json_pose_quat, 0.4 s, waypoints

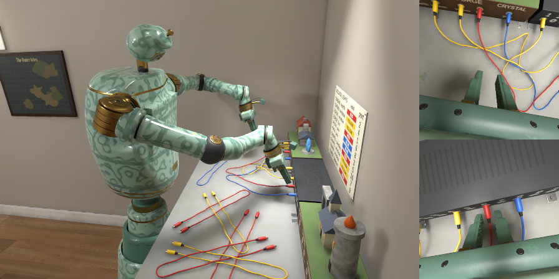R 603 61 71, 46 -1 -89, -1 -100 0, 21. L 456 381 157, 34 -4 -94, -12 -99 0, 24. Base. Camera 516 -972 641, -20 91 -36, 98 20 -5
{"right": {"position": [0.603, 0.061, 0.071], "rotation": [0.002, 0.972, -0.004, 0.236], "gripper": 0.021}, "left": {"position": [0.456, 0.381, 0.157], "rotation": [0.010, 0.983, -0.057, 0.175], "gripper": 0.024}, "base": [0.000, 0.000, 0.000]}

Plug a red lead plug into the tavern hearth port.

{"right": {"position": [0.563, -0.061, 0.105], "rotation": [0.002, 0.976, -0.003, 0.218], "gripper": 0.024}, "left": {"position": [0.402, 0.253, 0.135], "rotation": [0.054, 0.941, -0.285, 0.175]}}
